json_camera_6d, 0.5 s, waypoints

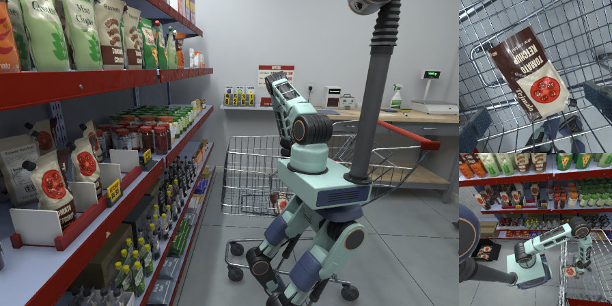R 314 210 1483, -1 95 33, 99 7 -15, 138. Base. Camera 1317, 2 -95 -32
{"arm": {"position": [0.314, 0.210, 1.483], "rotation": [0.165, -0.319, 0.933, 0.986, 0.068, -0.151], "gripper": 0.138}, "base": [0.000, 0.000, 0.000]}

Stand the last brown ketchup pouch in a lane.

{"arm": {"position": [0.308, 0.268, 1.500], "rotation": [-0.032, -0.268, 0.963, 0.999, 0.003, 0.034], "gripper": 0.138}, "base": [0.000, 0.000, 0.000]}
